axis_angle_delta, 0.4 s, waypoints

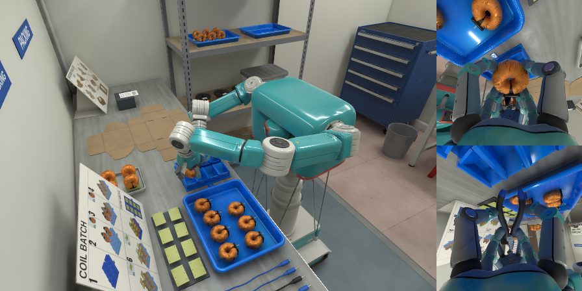R 493 -31 936, 38 59 -71, -25 81 54, 41, tips 0 -32 121, 38 0 122, 0 22 121, -19 0 121. L 540 29 951, -19 -29 -94, 97 11 -23, 56, tips 0 37 123, 34 0 123, 0 -33 123, -35 0 123. Base. Camera 795 757 1604, -37 -73 -58, -88 47 -2

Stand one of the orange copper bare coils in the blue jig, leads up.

right position: 1.8 -3.6 -2.4; rotation: -0.77 0.23 0.59 12.7; gripper: 2.6; thumb: -0.1 1.0 -0.4; index: -2.2 1.4 -0.6; middle: -1.0 -3.0 -2.0; ring: 3.7 0.5 -3.3
left position: -0.1 0.2 0.1; rotation: -0.23 -0.73 -0.65 0.2; gripper: 4.1; thumb: 0.0 -1.8 -0.6; index: -2.5 -0.3 -0.9; middle: 0.2 2.4 -0.9; ring: 2.7 -0.3 -1.0
base: 0.0 0.0 0.0
